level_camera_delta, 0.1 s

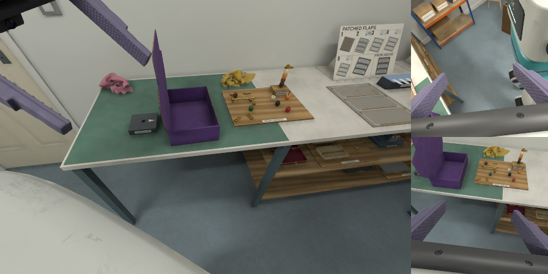R 299 126 134, -21 63 74, 98 10 19, 128. L -122 107 192, 73 64 -25, -42 12 -90, 128. Base. Head 27 47. Camera 554, 0 73 68, 100 0 0

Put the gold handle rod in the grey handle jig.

R500500500500500500500 L500500500500500500500 B488501426 E499500
